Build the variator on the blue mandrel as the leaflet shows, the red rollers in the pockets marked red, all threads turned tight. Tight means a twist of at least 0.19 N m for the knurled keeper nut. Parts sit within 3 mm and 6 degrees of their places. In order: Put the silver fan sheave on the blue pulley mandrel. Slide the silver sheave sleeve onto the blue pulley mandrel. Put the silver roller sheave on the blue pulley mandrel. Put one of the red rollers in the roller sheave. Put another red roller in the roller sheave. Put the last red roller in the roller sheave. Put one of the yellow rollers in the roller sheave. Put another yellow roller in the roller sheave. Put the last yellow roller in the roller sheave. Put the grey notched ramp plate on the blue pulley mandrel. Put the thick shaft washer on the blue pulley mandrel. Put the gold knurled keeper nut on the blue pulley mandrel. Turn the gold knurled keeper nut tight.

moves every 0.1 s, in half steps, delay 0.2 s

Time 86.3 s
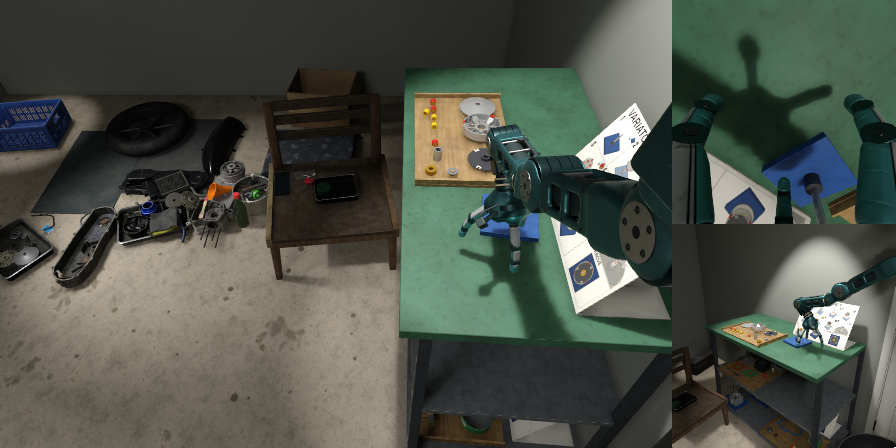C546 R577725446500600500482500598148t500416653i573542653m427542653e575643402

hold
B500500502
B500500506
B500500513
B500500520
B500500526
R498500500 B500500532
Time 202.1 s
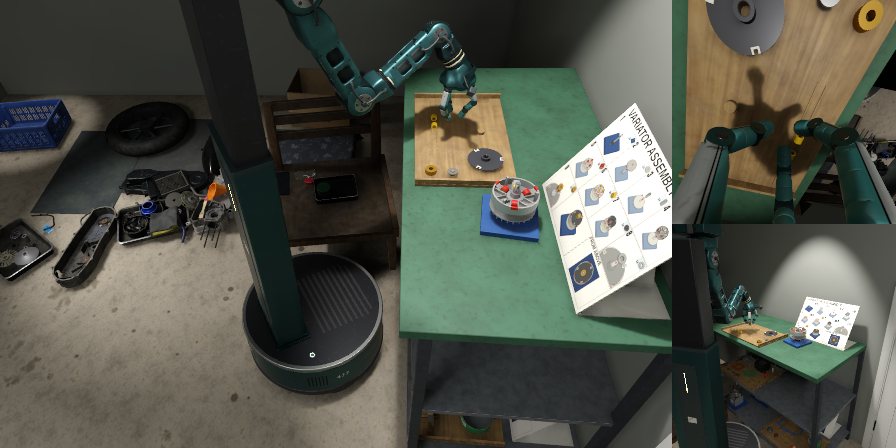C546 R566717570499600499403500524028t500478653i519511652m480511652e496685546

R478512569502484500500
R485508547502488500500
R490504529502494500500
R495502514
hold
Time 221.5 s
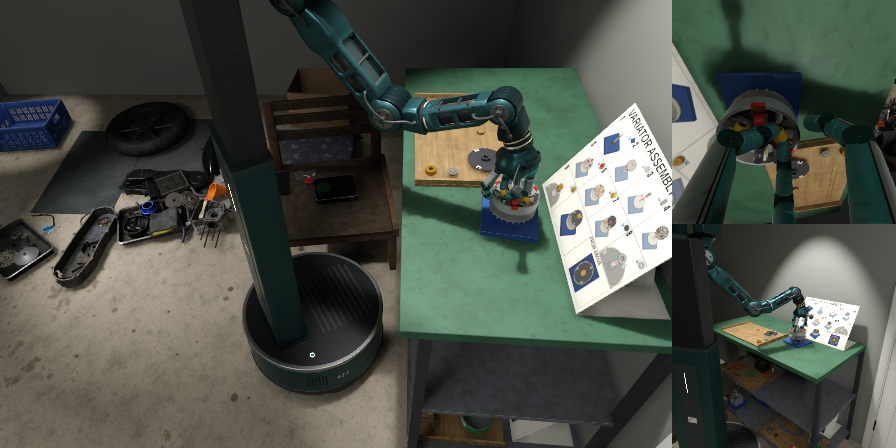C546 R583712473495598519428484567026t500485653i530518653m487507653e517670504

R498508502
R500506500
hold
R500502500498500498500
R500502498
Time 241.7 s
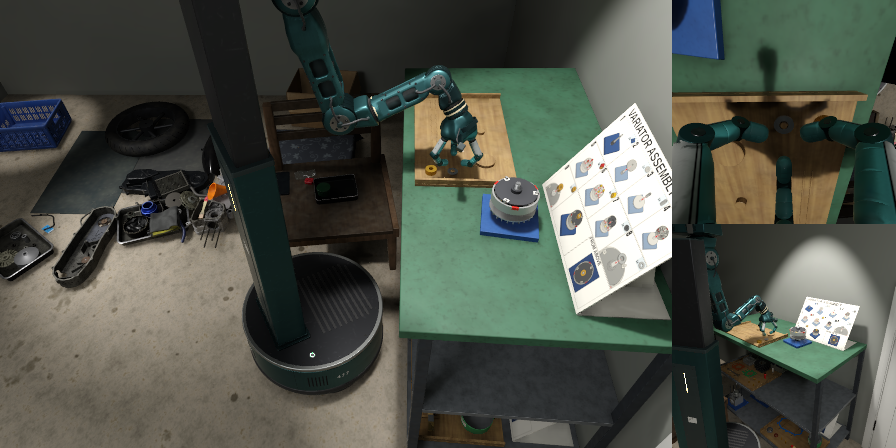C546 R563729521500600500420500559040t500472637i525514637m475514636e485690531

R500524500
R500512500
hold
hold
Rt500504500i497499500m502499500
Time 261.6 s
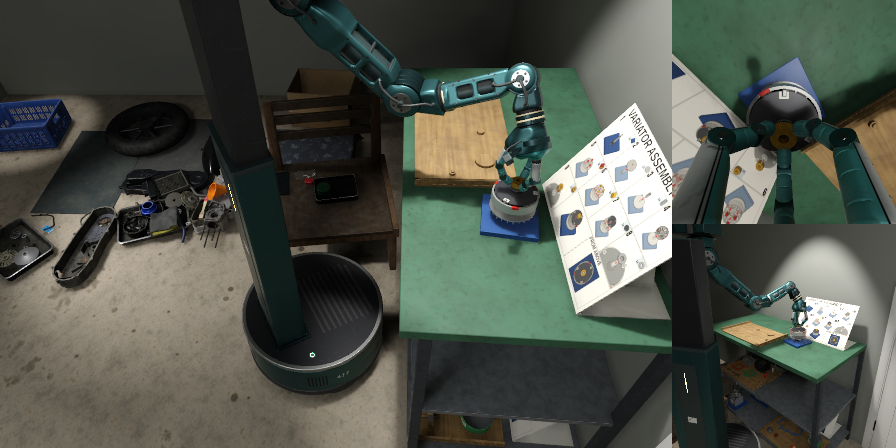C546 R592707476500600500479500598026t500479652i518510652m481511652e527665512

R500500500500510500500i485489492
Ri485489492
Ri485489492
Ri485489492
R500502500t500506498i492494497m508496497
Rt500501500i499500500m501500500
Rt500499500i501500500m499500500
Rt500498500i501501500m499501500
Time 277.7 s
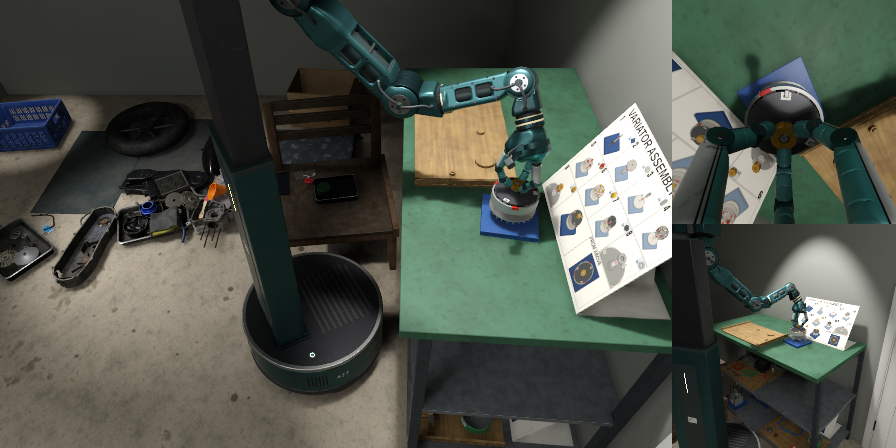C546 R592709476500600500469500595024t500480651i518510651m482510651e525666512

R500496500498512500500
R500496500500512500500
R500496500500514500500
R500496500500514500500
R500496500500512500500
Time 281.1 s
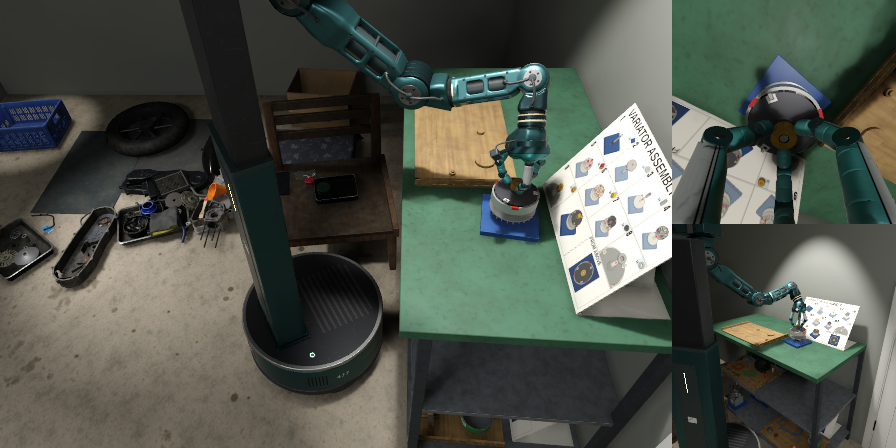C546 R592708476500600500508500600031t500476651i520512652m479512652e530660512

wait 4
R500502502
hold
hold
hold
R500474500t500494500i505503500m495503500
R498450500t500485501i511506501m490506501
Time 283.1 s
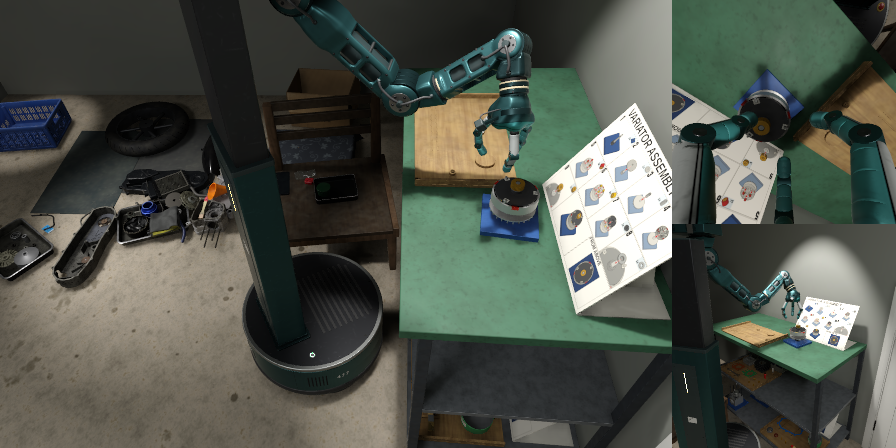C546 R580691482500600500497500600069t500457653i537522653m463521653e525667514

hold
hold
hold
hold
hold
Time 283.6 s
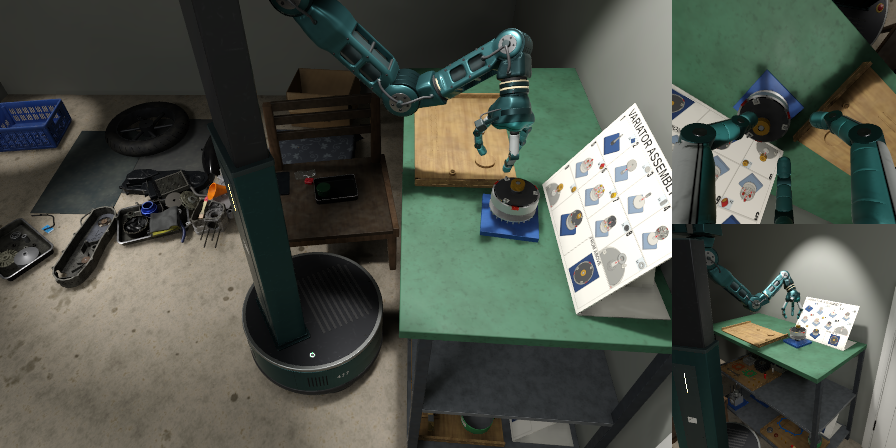C546 R580691482500600500497500600070t500457653i537522653m463521653e525666514

hold
hold
hold
hold
hold
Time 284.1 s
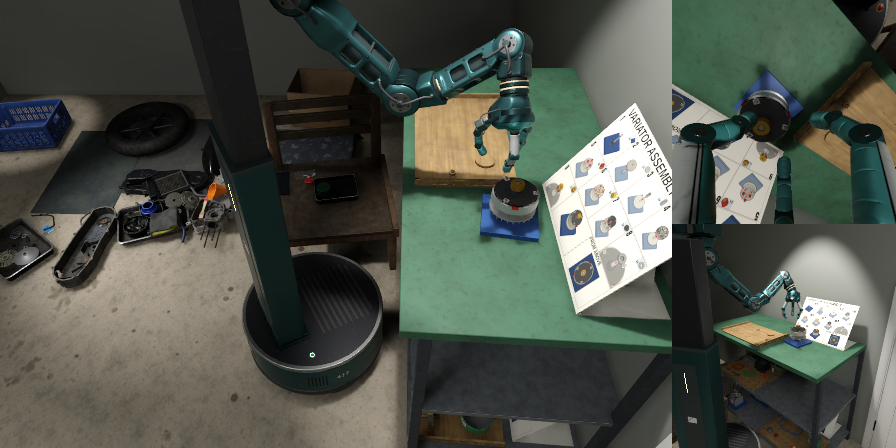C546 R581691482500600500497500600070t500457653i537522653m463521653e525666514

done
